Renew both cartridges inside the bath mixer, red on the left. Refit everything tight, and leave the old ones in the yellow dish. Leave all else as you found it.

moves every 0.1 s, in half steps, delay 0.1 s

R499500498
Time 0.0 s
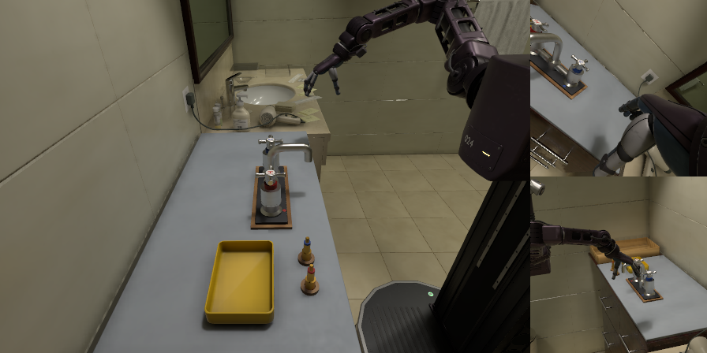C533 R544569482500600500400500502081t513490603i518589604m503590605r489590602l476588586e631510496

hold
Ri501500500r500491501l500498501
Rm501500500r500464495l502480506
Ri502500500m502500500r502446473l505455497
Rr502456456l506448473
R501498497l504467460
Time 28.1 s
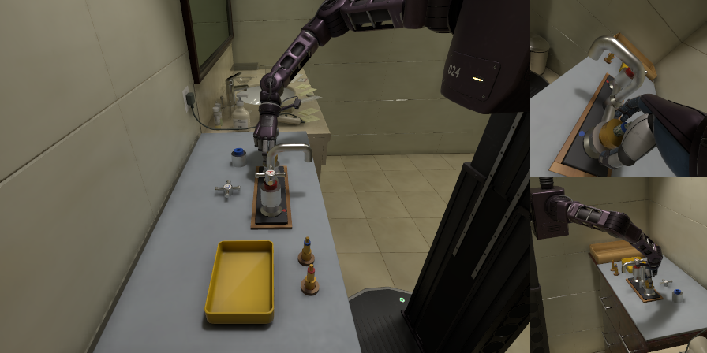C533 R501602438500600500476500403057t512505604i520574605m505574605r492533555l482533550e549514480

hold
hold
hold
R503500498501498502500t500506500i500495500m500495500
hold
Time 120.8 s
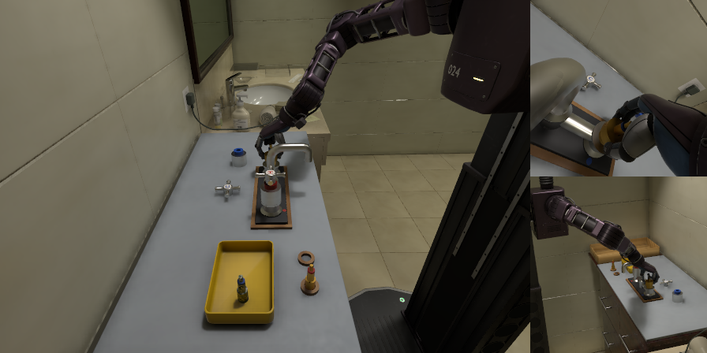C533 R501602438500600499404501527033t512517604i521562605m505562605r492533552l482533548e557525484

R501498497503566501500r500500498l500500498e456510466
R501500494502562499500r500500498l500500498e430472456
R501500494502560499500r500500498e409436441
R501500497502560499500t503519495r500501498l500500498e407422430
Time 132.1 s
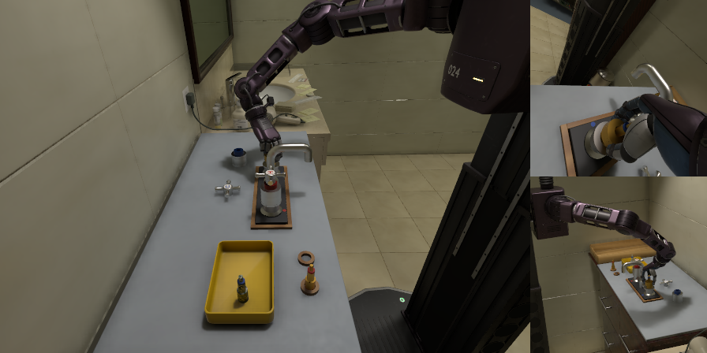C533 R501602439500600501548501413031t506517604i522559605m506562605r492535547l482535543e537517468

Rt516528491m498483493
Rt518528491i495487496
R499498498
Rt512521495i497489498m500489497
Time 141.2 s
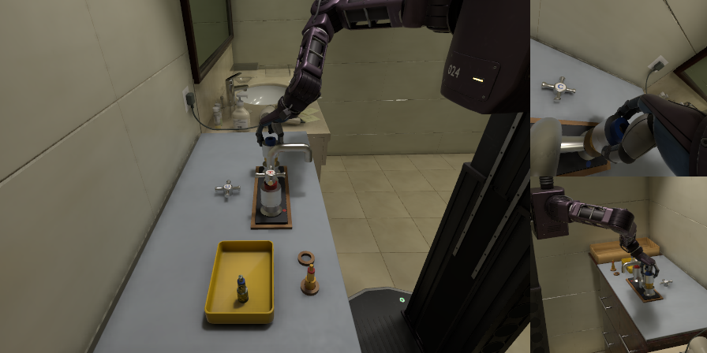C533 R501593438500600500419500558044t513512605i520568605m505568605r491536547l482535543e544513476

R501512497
R502508499
hold
R503500501
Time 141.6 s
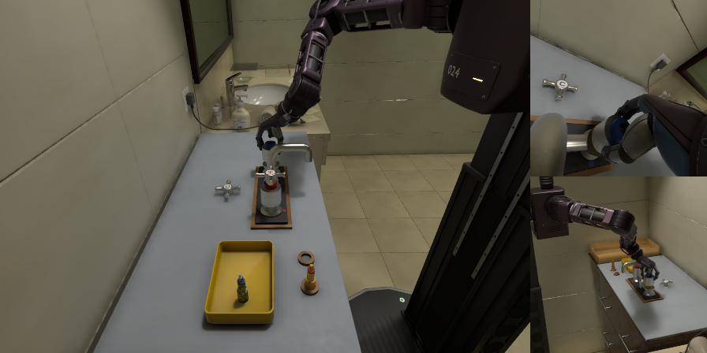C533 R501596438500600500419500558044t513512605i520568605m505568605r491536547l482535543e543514475

R503500501
R503500501
R502502499
hold
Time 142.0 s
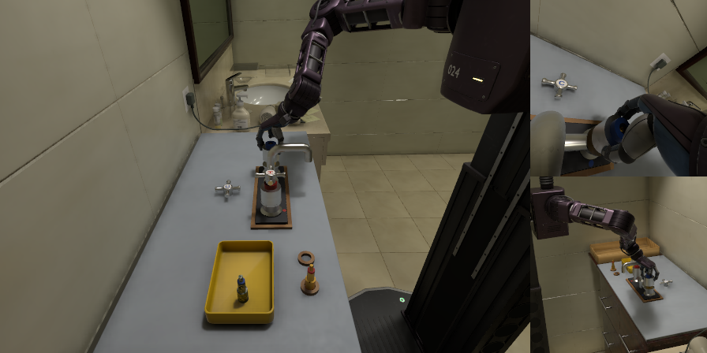C533 R501596438500600500419500558044t513512605i520568605m505568605r491536547l482535543e543514476

hold
R501500497
hold
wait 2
R501504497
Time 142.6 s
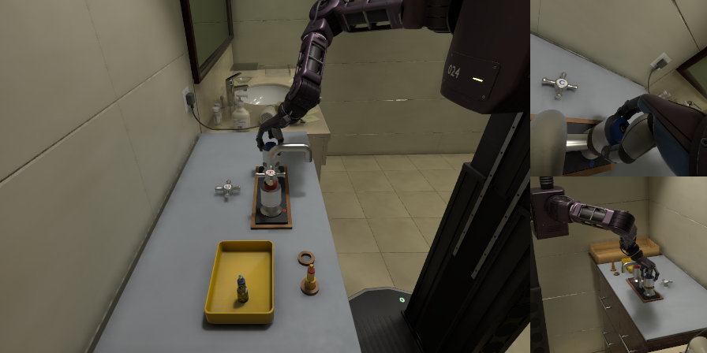C533 R501597438500600500419500558044t513512605i520568605m505568605r491536547l482535543e543515475

R501510497
R501514497
R502514499
R502512499
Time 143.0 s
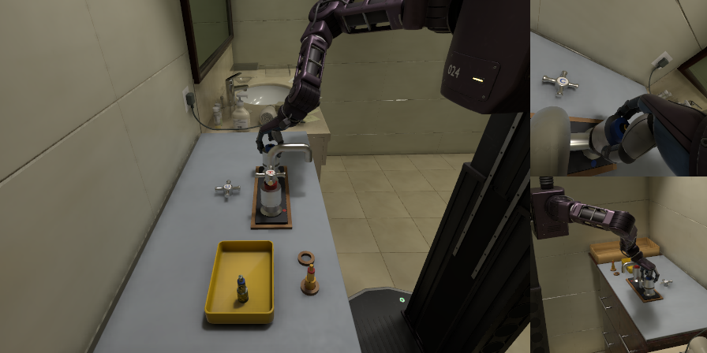C533 R501599438500600500419500558044t513512605i520568605m505568605r491536547l482535543e543516475

hold
R502502496
hold
hold
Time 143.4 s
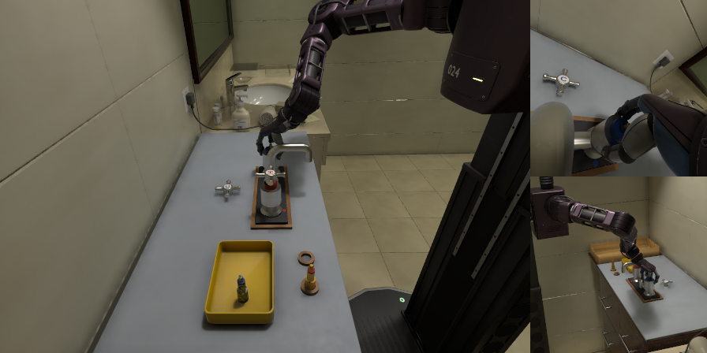C533 R501600438500600500419500558044t513512605i520568605m505568605r491536547l482535543e542517474

hold
R502500499502502499500t501509499i499495500m500495499
Rt500503500i500498500m500498500
R502500499500502500500t500499500i500501500m500501500
R502494499500502500500t500497500i500503500m500503500
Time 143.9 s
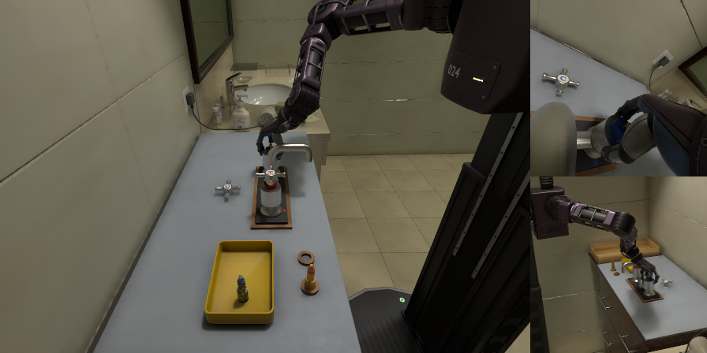C533 R501600438501600501419500559045t513511605i520568606m505569605r491536547l482535543e542517474

R502468499t500495500i500505500m500505500
R497442495500502500500t500494500i500505500m500505500r500500501l500499501
R474444481499502503500t500496500i500503500m500502500r500498505l500498505
R449468463498504501500r500499504l500499503e466484467
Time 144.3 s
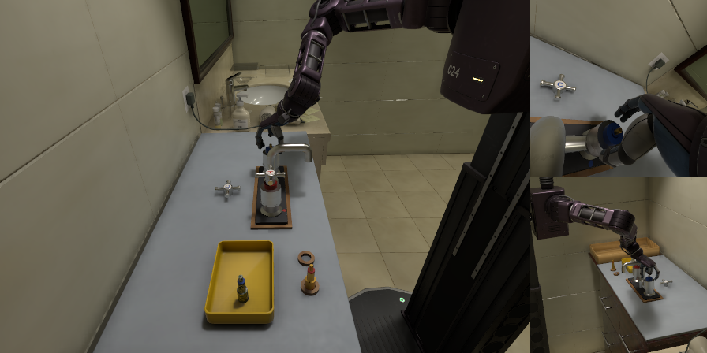C533 R500593438500600500420500560056t513506605i521574606m505574605r491535548l482534544e543514475

R426506449500506500500e443504439
R415534442500506500500r500500502l501500501e433518419
R413552439500506500500e437534410
R416554441501506502500l500500501e449542410
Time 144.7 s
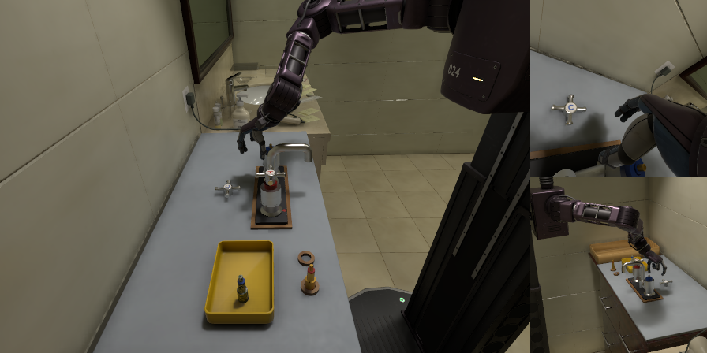C533 R486596428500600500422500563057t513505605i520574606m505574605r491534552l482533547e534514465

R428550448501506502500r500500502l500500501
R439546455501504502500l500500501
R458538470499504503500r500500502l500500501
R474532481l500500501
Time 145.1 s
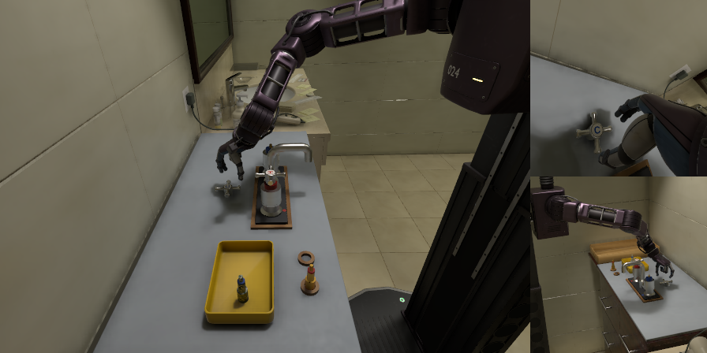C533 R473604420501600501424500565057t513505605i520574606m505574605r492534554l482533548e525522448

R490520492l500500501
hold
R502500499500500500500l501500501
hold
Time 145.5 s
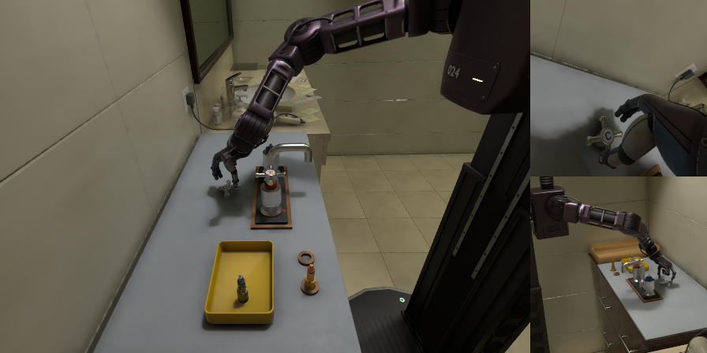C533 R469609417500600500425500566057t513505605i520574606m505574605r492534555l482533549e524526443

hold
hold
R502518499t500505500i499496500m500495500
R502536499500502500500
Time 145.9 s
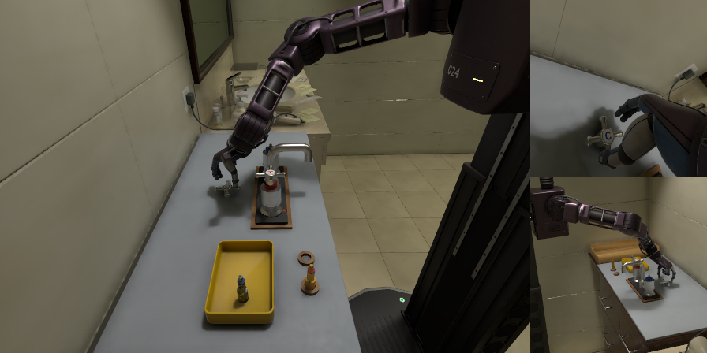C533 R469609417500600500425500566056t513505605i520574606m505574605r492534555l482533550e524526443

R502544499
R502536499500504500500t500501500i500500499
R502520499501502502500t500506500i500497500m500497500r500500499l500500499
R503508498t500502500i500499500m500498500r500499500l500499500
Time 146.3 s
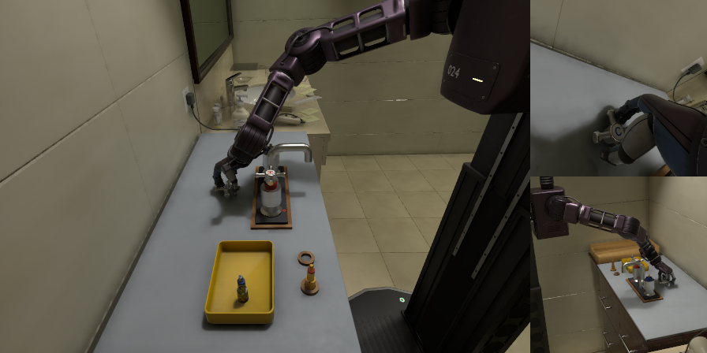C533 R469617417501600500426500568048t513509605i520570605m505569605r492534555l482533550e525531440

Rt499500500i500499500m500501500
Rm500501500r500500501l500500501
Rt500498500m500501500
Rt500505500i500495500m500495500
Rt500505500
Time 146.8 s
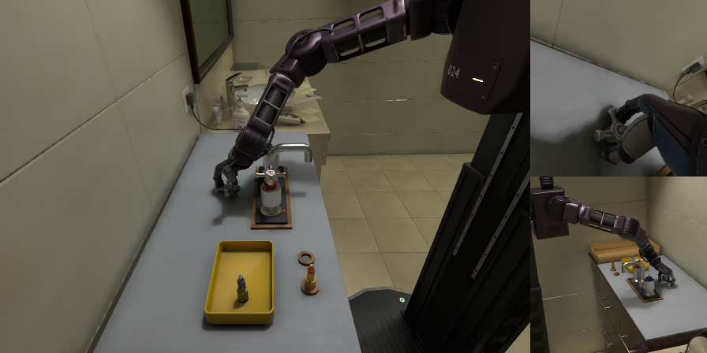C533 R469617417500600500426500567046t512511605i520569605m505568605r492533555l482533550e525532439

Ri500495500m500495500
Rt500504500i500495500m500495500
Rt500504500i500495500m500495500
Rt500504500i500495500m500495500
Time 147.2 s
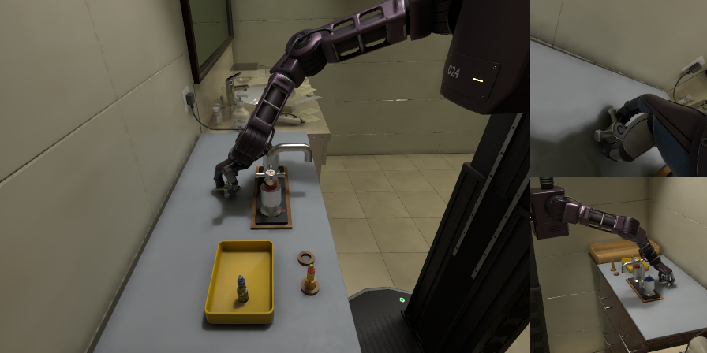C533 R469617417500600500426500567035t513515605i520563605m505562605r492534556l482533550e525532439

Rt500505500i500495500m500494500
Rt500505500i500495500m500494500
Rt500505500i500495500m500494500
Rt500505500i500495500m500494500
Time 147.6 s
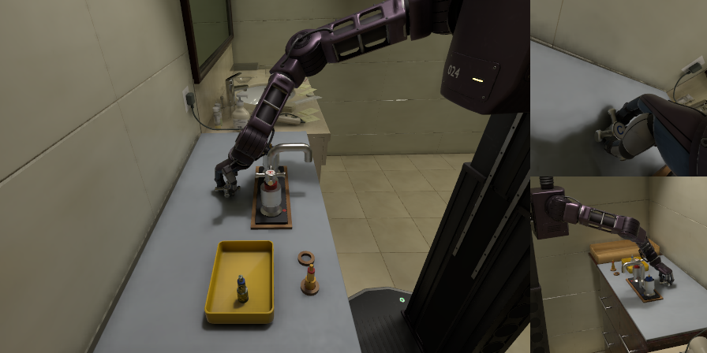C533 R469617417500600500426500567023t513521605i520557605m505555606r492534556l482533550e525532439

Rt500503499i500499500m500498499
Rt501509498i500498499m500496498r500500498l500500499
Rt501514496i499495498m500494497l501500498
Rt501516496i499494498m499493497r500500497
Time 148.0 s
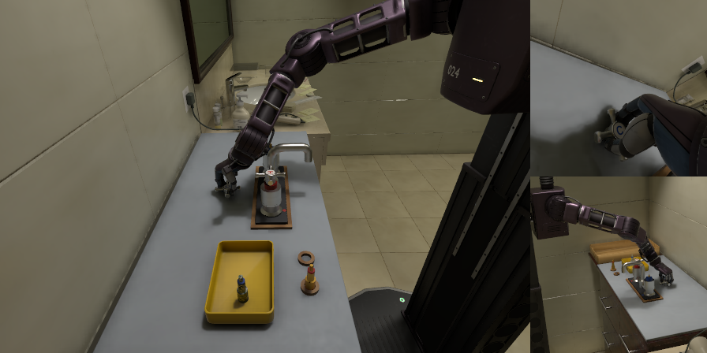C533 R469617417500600500426500567020t513522605i520555605m505554606r492534555l482533550e525532439

R502492499t501516495i499493498m499491496l501500498
R502486499r500500498l500500498
R506468501r500500498l500500498
R512446504t501514496r500500498l500500498
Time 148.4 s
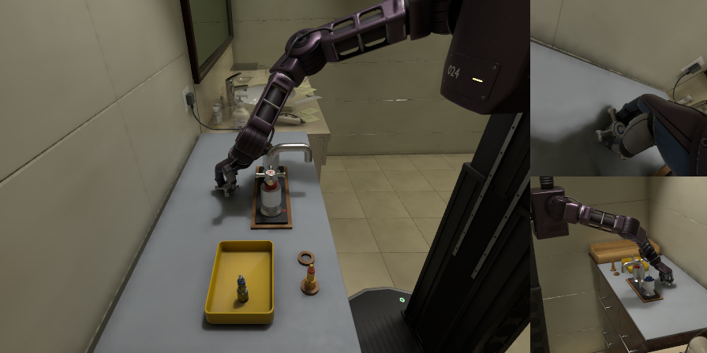C533 R469616417500600500426500567017t513524604i519554605m505553605r492534553l483533547e525531440

R526424515500502500500
R545412526r500500498l500501498
R558408537500504500500e519426573
R567410543e524420570
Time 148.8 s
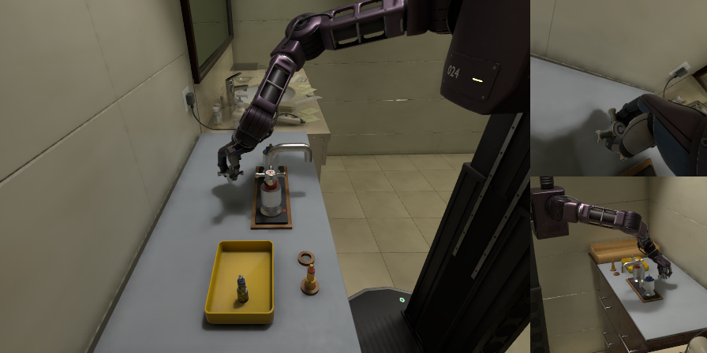C533 R474604420499600500427499568017t513524604i519554605m505553605r492534550l482533545e526522449

R572416545501504497500r500501498l500501498e529416566
R580428549501504497500
R581446551e547450565
R580470549500504500500
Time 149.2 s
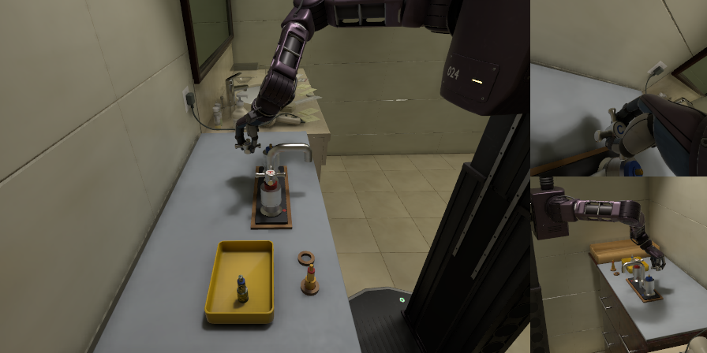C533 R487588429499600500428499569017t513524604i519554605m505553605r492534548l482535543e532507463

R565492540499504498500m500492497r500501499
R545512526501504497500
R523516511
R511512503
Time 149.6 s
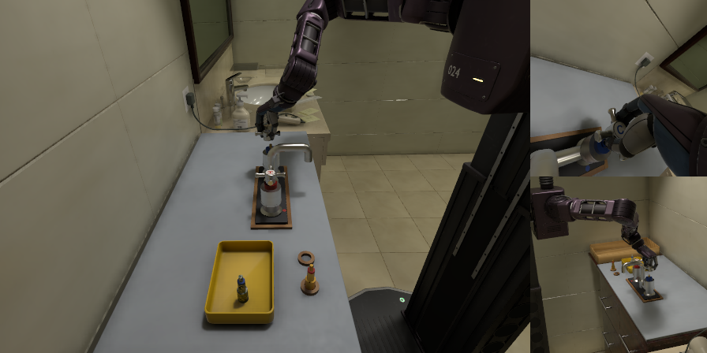C533 R500585437500600500430500571017t513524604i519554605m505553605r492535547l482535543e540504472

hold
hold
hold
R503502501499504498500
R503508501499506498500
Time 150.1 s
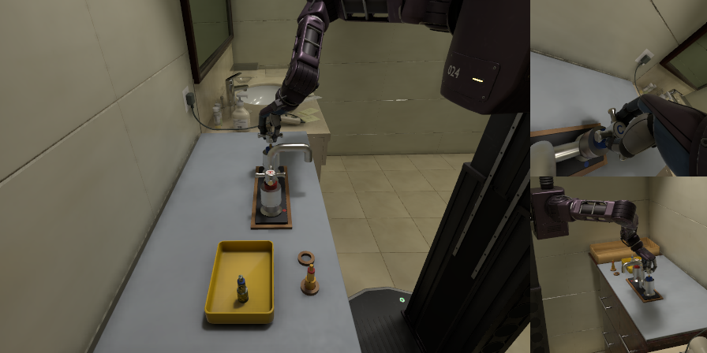C533 R501586438500600500430500571017t513524604i519554605m505553605r492535547l482535543e540505473

R502510499
R502510499
R502510499
R502510499
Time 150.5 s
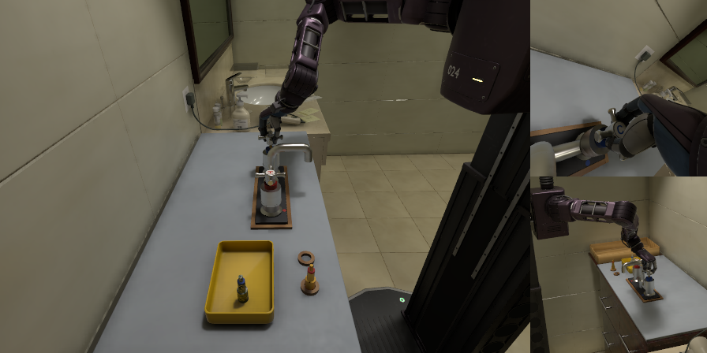C533 R501588438501600500432501573017t513524604i519554605m505553605r492535547l482535543e539506472

R502510499
R502510499
hold
R501502497
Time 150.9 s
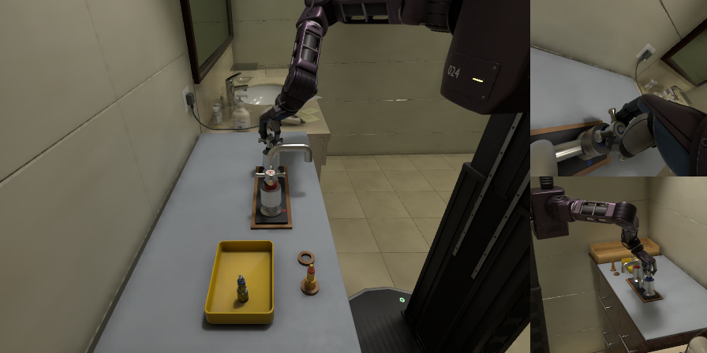C533 R501590438501600500432501573017t513524604i519554605m505553605r492535547l482535543e539508472

hold
hold
Rt500515496r499501500
Rt500507498i500497499m500496498
Rt501500500i500499500m500499500r500499500
